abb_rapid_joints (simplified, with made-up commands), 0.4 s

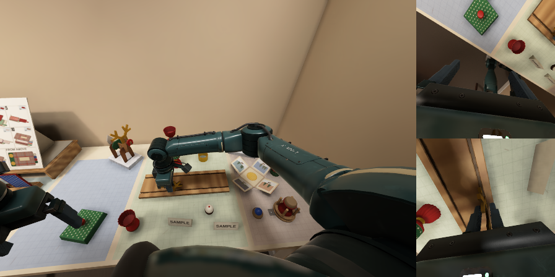R joints 72 15 -91 82 74 -82 -2, 465 -20 45, -1 0 -100, -94 33 1, 20. L joints 86 67 -78 130 -86 97 -116, 340 248 218, 0 0 -100, 0 -100 0, 110. Torso joints 421. Base. Head -24 39. Camera 108 -34 560, 71 -31 -63, -40 -92 0
T_ROB_R: MoveAbsJ [71.6,14.8,-90.8,81.9,73.6,-82.1,-2.3], v10, fine, tool0;
T_ROB_R: g_MoveTo 19.9;
T_ROB_L: MoveAbsJ [85.5,66.7,-78.3,130.5,-86.4,96.9,-116.2], v10, fine, tool0;
T_ROB_L: g_MoveTo 110.0;
Set_torso [421.0];
Set_base [0.0,0.0,0.0];
Set_head [-23.5,39.0];

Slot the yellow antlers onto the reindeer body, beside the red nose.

T_ROB_R: MoveAbsJ [71.3,14.9,-90.9,81.8,73.3,-81.8,-2.4], v10, fine, tool0;
Set_base [-0.1,0.0,0.0];
